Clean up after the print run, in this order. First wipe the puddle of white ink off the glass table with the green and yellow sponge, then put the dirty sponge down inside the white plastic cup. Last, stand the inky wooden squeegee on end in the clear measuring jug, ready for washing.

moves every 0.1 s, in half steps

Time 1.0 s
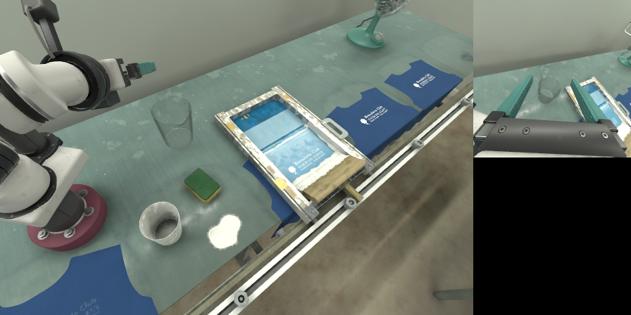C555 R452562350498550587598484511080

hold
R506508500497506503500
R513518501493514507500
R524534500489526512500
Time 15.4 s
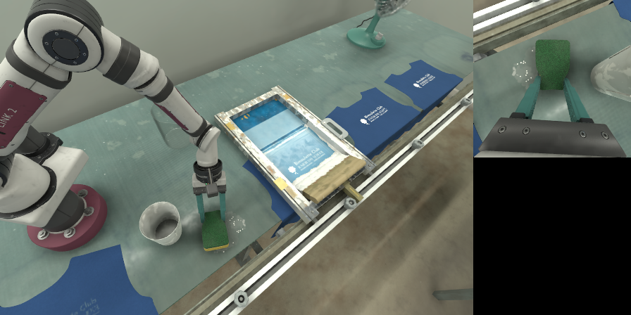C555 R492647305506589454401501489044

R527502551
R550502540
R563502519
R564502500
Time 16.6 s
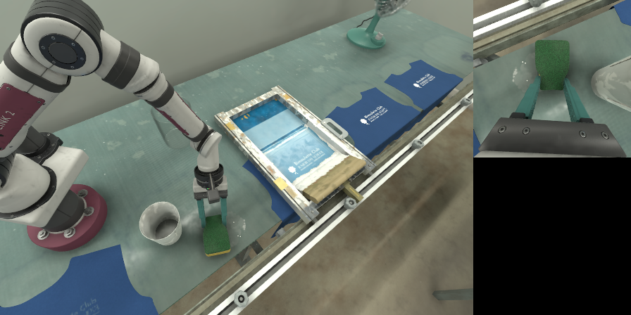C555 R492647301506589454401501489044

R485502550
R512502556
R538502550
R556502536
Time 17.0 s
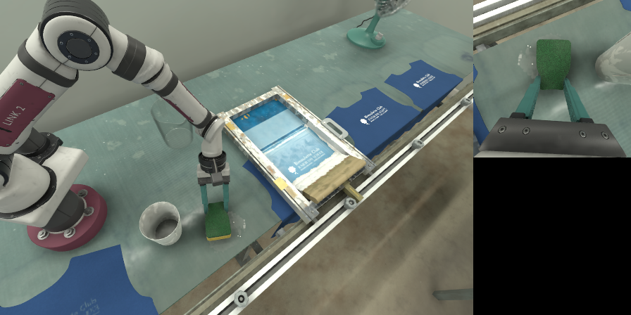C555 R495647311505588453401500490044

R565502517
R565502499
R547502480
R524500467
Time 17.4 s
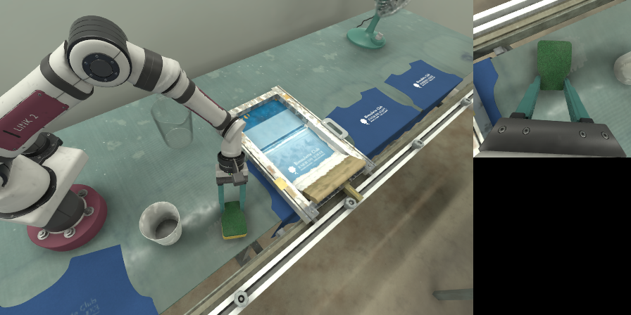C555 R506647310504589454401499490044

R489500461
R462502458
R447502458
R443502462
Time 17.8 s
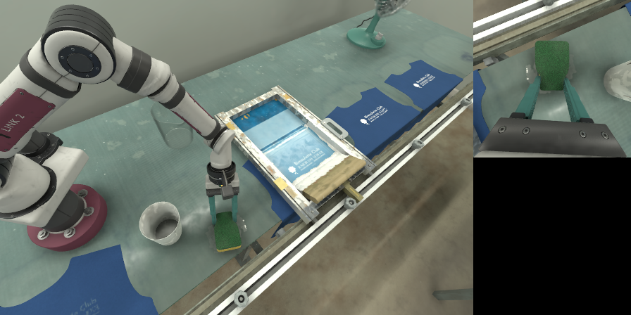C555 R498647301506589454401501489044

R441502477
R445502496
R463502526
R489502549
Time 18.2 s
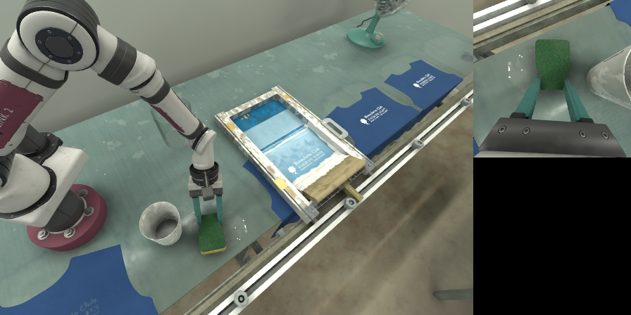C555 R490647303506589454401501489044

R517502556
R538502547
R549502533
R544502517
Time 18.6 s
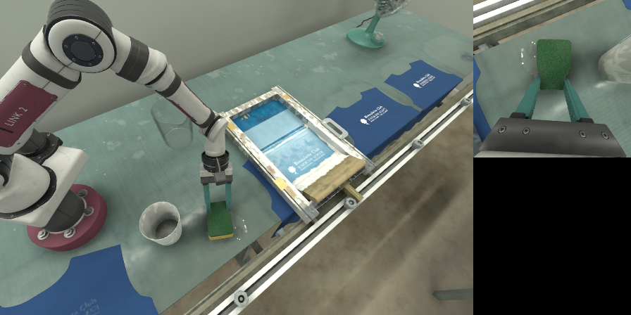C555 R497647311505588454401500490044

R527500508
hold
hold
hold
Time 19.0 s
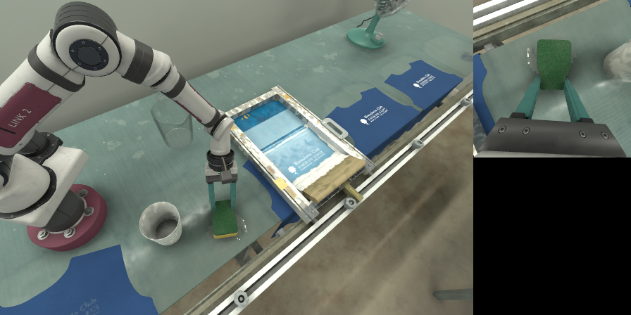C555 R499647311505589454401500490044

hold
hold
hold
hold
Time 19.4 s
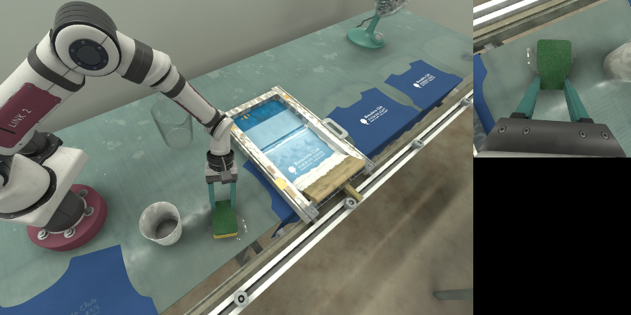C555 R499647311505589454401500490044

R503498500
R503480500
R501456501500496500500
R496432496496486507500
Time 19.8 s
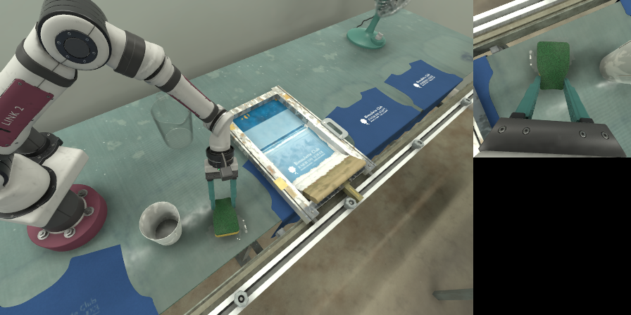C555 R499641311506589454401500487044

R490418491492472515500
R482424487487458523500
R476436484485448529500
R475448483482442535500
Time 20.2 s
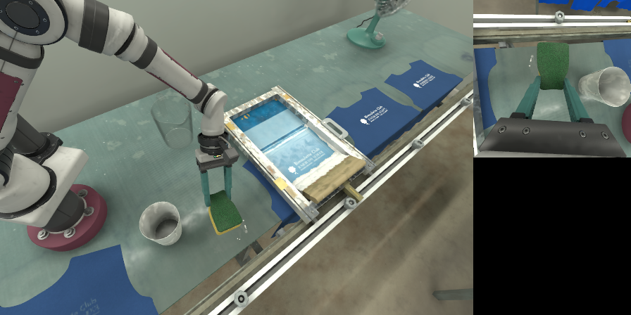C555 R495627309506585449411482459044

R473454482482442538500
R472458483484444539500
R472458483484446539500
R474460485485446541500
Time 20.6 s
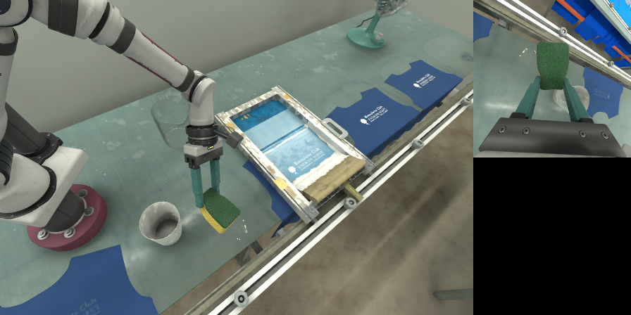C555 R489618305506581441442455432044

R474462485485446541500
R474462485484448542500
R474460485484448542500
R472462486486450543500
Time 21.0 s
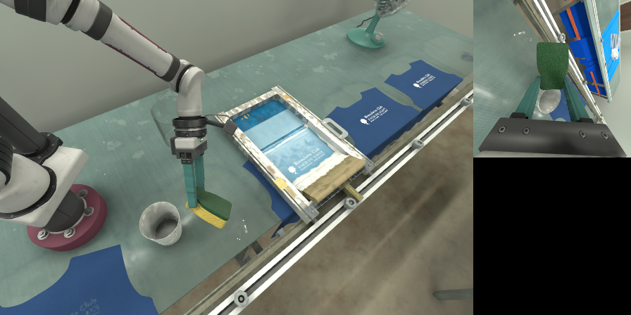C555 R484610302506576436486437424044

R472464486486450543500
R472464486484450545500
R475464486486450546500
R474466487486450546500
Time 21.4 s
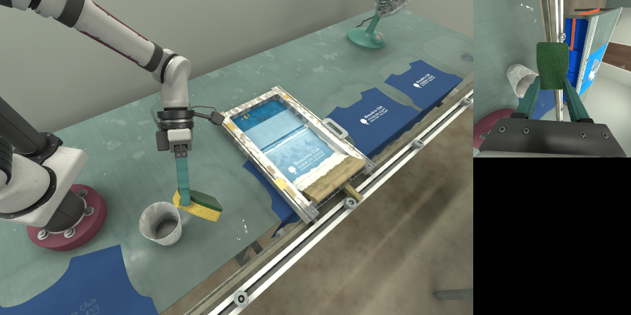C555 R479602299507572431534433434044

R474470487486450546500
R472472489484452548500
R472476489486454549500
R471482490487454550500
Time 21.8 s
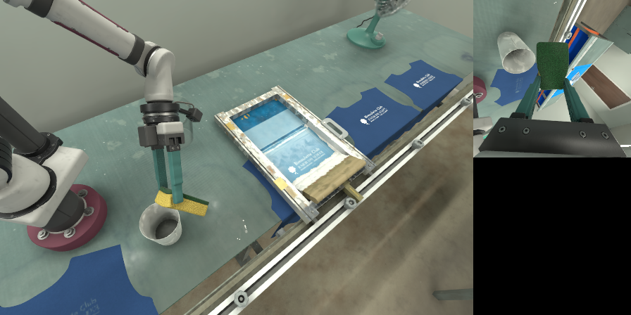C555 R473597297509567426573445459044

R471490490487456550500
R470498492486456552500
R470508492488458553500
R470516492489460552500
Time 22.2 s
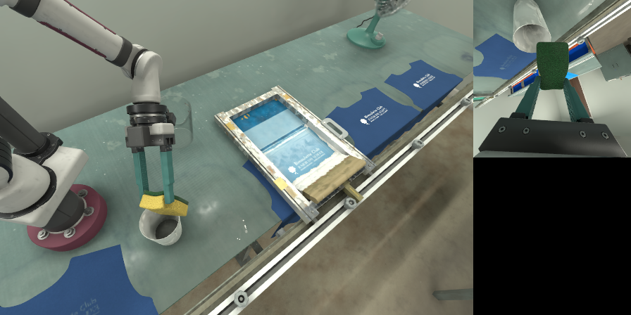C555 R467597295509564423596475490044

R471522493490462547500
R477520496492470539500
R484514497495480527500
R491506498498490514500
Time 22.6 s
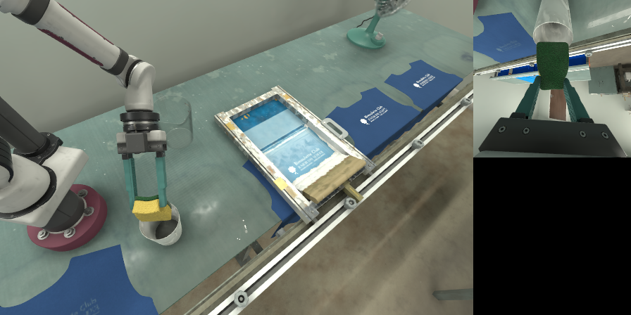C555 R462601294509561422599499510044

hold
R500500500
hold
R500504500
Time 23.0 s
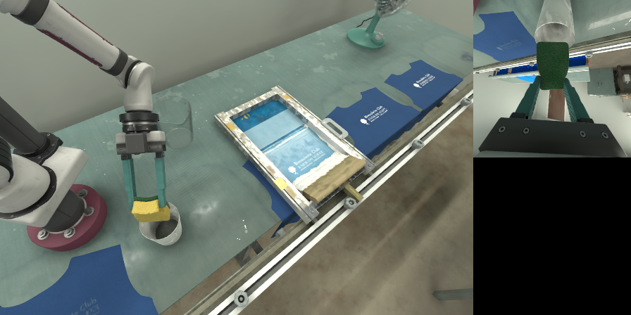C555 R462601294509562422599500511044

R499518499500502500500
R497536497
R497554497500502500500
R499564499
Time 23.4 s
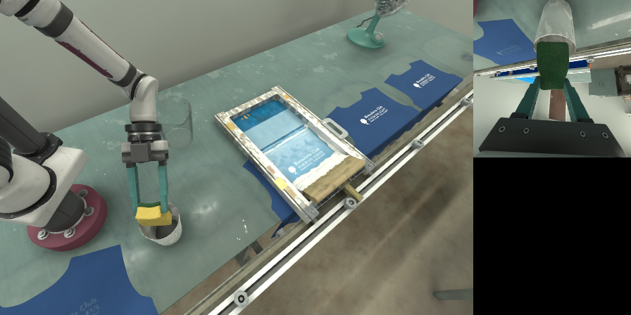C555 R462609294508561421600500510044

R499566499
R500562500
R500550500
R500534500503500500532
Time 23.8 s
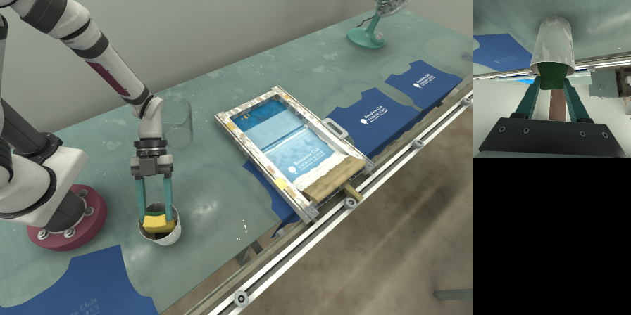C555 R462621293507561421600500509044

R499518501
hold
hold
hold
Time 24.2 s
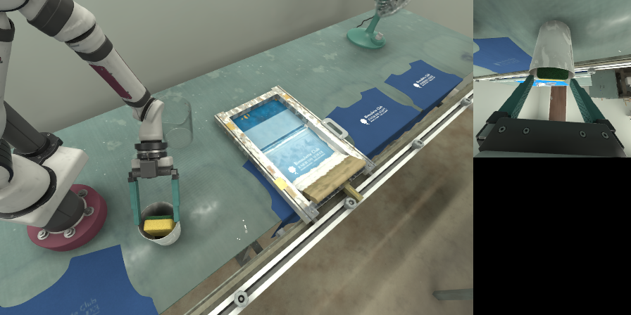C555 R462622294507562422600500509076

hold
hold
hold
R500482508
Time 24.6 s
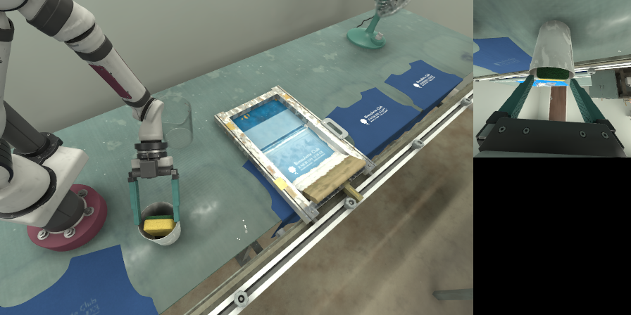C555 R462622294507562422600500509076

R501462520
R506442532503500497500
R519436541509502492500
R558456546524506479500
